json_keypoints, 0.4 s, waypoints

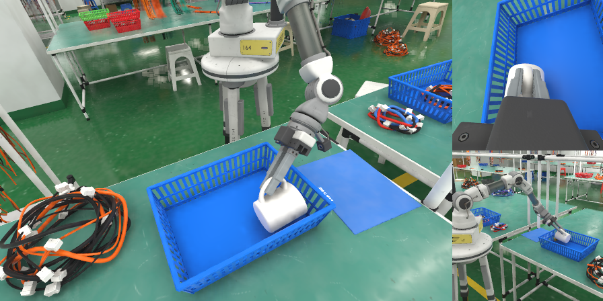R 656 264 109, 70 -34 -63, -68 -59 -43, 14. Camera 1003 325 510, -71 -31 -64, -33 94 -8
{"arm": {"points": [572.1, 304.9, 184.7, 667.5, 274.5, 116.5, 644.6, 254.4, 101.8]}}

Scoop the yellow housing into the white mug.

{"arm": {"points": [574.6, 302.6, 201.6, 660.1, 272.9, 122.2, 646.0, 261.5, 113.7]}}
